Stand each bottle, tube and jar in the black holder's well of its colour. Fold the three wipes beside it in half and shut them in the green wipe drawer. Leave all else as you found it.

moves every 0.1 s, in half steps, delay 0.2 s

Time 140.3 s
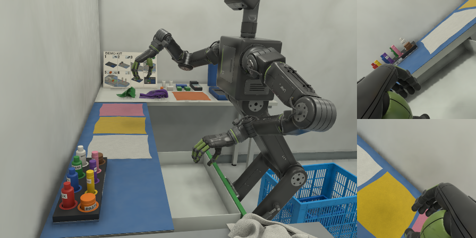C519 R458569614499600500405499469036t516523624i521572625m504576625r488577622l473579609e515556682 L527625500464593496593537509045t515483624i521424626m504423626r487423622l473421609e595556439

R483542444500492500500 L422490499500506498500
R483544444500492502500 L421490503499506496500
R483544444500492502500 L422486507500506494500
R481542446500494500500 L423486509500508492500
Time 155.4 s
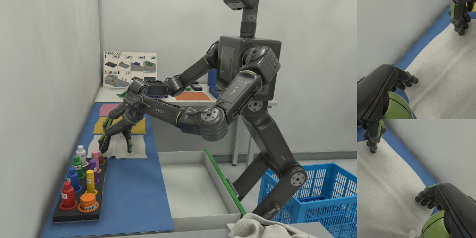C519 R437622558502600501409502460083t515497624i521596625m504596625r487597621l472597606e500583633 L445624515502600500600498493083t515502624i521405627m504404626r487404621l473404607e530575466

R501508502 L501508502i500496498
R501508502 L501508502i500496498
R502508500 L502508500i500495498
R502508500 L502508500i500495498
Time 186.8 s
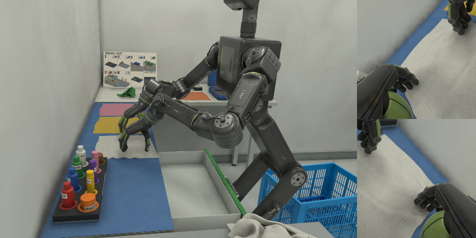C519 R453621561501600500409501459070t515504624i521589626m504589625r487589622l472591609e507589640 L463623517500600500600500493070t515496624i521411625m504411625r487410622l472409609e541578459

R482498499 L484498498
R482498499 L484498498
R482498497e487490495 L484498500
R482500497 L484502498
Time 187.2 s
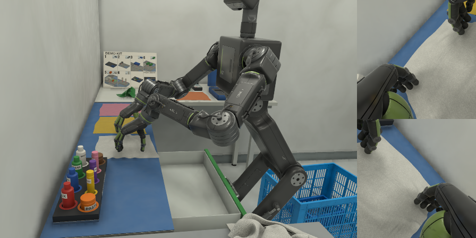C519 R448621560501600500409501459070t515504624i521589626m504589625r487589622l472591609e505588638 L459623517501600500600499493070t515496624i521411625m504411625r487410622l472409609e538577460

R484504500 L486504498
R490508499 L492508500
R496512499 L498512501
R500512500 L500512500
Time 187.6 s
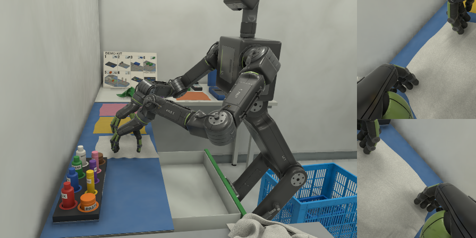C519 R444622560501600500409501459070t515504624i521589626m504589625r487589622l472591609e503586637 L455624516501600500600499493070t515496624i521411625m504411625r487410622l472409609e536577462

R502512500 L502510500
R502510500 L502508500
R502508500 L502508500
hold
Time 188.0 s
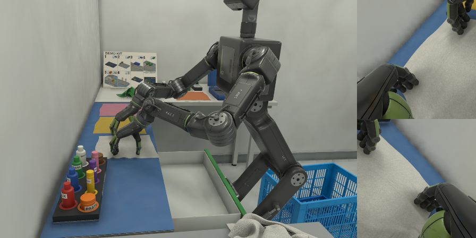C519 R444625559500600500409500459070t515504624i521589626m504589625r487589622l472591609e504587636 L455627516501600500600499493070t515496624i521411625m504411625r487410622l472409609e537578462

R503504503
hold
Ri500501500m501501501
Rt500506500i500495500m501494501r500495500l500495501 Lt500494500i500506500m500506500r500506500l500506501
Rt500512500i500489500m500488501r500489500l500488501 Lt500488500i500512500m500512500r500512500l500513501
Rt500512500i500489500m500488500r500489500 Lt500488500i500512500r500512500l500513500
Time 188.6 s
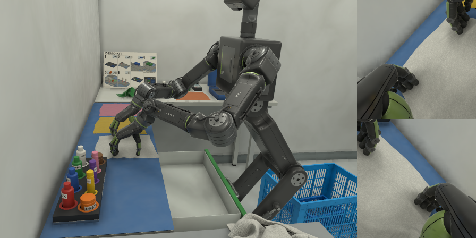C519 R444625559500600500409500459069t515504624i521589626m504589625r487589622l472591609e504587636 L455627516500600500600500493070t515496624i521411625m504411625r487410622l472409609e537578463

Rt500501500i500498500m500499500r500496500l500498499 Lt500489500i500505500m500511500r500505500l500503499
Rt500507499i500497499m500497499r500496500l500499499 Lt500491500i500505500m500505500r500504500l500502500
Rt501515498i500493499m500494499l500498499 Lt500497500m500504500r500503500l500501500
Rt501521496i500489498m500492499 Lt501496500
